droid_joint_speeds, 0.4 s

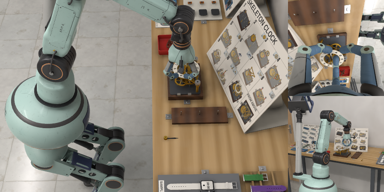R joints 11 3 103 3 62 -156, 411 -75 118, 0 1 -100, -81 59 0, 22, tips 0 -19 133, 16 9 132, -16 9 133. Torso joints 148. Base. Camera 302 -1231 1315, -2 66 -75, 100 -2 -4

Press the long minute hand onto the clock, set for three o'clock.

[0.58, 0.01, 0.04, 0.12, 0.01, -0.24, 0.85, 0.000, 0.000, 0.000, 0.000, 0.000, 0.000, 0.000, 0.000, 0.000, 0.000, 0.000, 0.000, 0.000]
